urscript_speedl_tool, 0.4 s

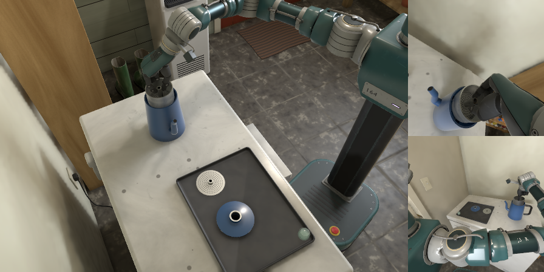R -170 769 757, -1 100 0, -94 -1 -33, 4, tips 15 33 124, 16 58 125, 7 45 64, -10 42 58, -22 41 53. Base. Camera 966, -3 80 60, 100 4 0

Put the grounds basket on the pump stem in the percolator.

speedl(in_tool([0.001, -0.003, 0.113, 0.00, 0.02, 0.00]), a=5)
rq_move(255)
set_thumb([0.000, 0.000, 0.000])
set_index([0.000, 0.000, 0.000])
set_middle([0.000, 0.000, 0.000])
set_ring([0.000, 0.000, 0.000])
set_little([0.000, 0.000, 0.000])
set_base([0.000, 0.000, 0.000])
